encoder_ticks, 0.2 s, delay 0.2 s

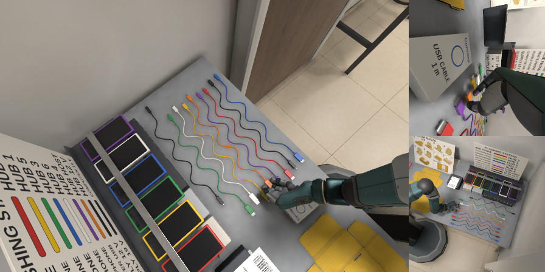R joints -46 74 117 -67 -58, 406 327 19, 70 -2 -72, 2 100 0, 7, tips 15 31 124, 16 62 125, 6 43 73. Torso joints 814. Base. Camera 468 499 719, 27 -16 -95, -64 -77 -5
1526,2893,3383,1289,1387,7,15,31,124,16,62,125,6,43,73,814,0,0,2048

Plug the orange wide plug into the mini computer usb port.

1526,2914,3362,1290,1387,8,15,32,125,16,61,126,6,44,74,814,0,0,2048
